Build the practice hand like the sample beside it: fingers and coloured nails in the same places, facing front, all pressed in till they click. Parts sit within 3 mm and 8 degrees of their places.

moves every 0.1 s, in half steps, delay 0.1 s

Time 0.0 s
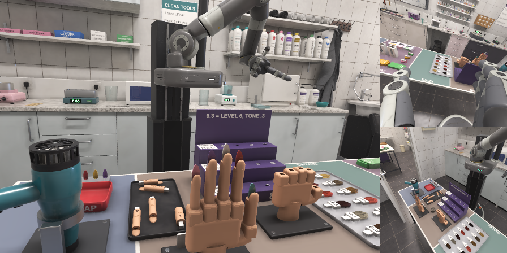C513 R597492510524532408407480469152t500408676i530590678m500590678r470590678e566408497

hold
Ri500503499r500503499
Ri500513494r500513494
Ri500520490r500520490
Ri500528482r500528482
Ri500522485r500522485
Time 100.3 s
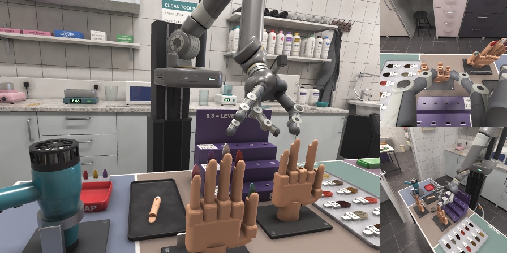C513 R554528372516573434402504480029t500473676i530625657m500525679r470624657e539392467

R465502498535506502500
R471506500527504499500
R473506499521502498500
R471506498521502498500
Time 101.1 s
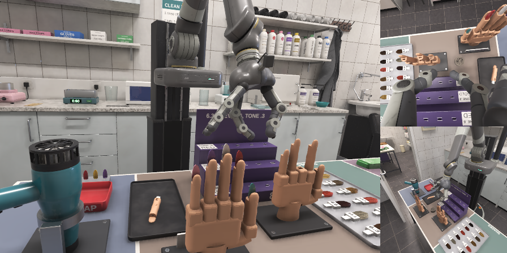C513 R540532373514592463401510488029t500473676i530625657m500525679r470625657e509387451

R441524494530504498500e433522452
R430528489534506497500e443528451
R418538487534508497500e449538446
R402548485531510500500e449548444
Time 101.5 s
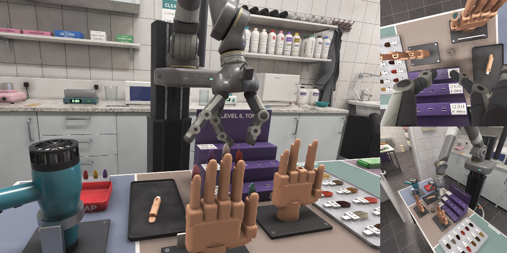C513 R525538371514598485401513496029t500473676i530625657m500525679r470625657e496393440

R391556480524512505500e457550446
R390558477519512507500
R397556475522510510500
R404556471527506514500
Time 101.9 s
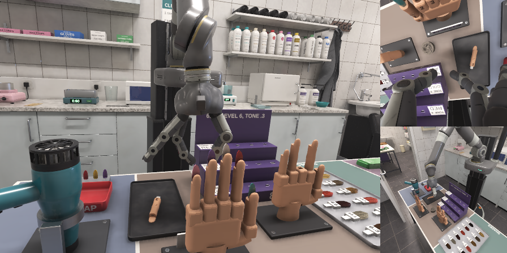C513 R501551367509600502401508507029t500473676i530625657m500525679r470625657e488406428

R417552468534502512500
R430546470537500510500
R445540474535498508500
R458534478534496505500
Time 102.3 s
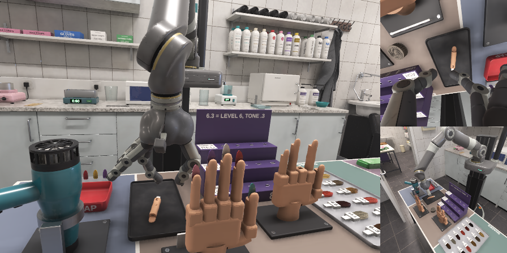C513 R485561361501596528400499508029t500473676i530625657m500525679r470625657e486428414

R467534478532494505500
R476536481526492503500
R485534485520492502500
R494526492513496499500
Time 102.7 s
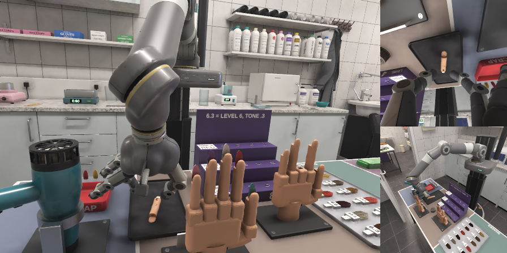C513 R479569357497588548400496502029t500473676i530625657m500525679r470625657e486455407

R499518498506498500500
R498508499
hold
hold
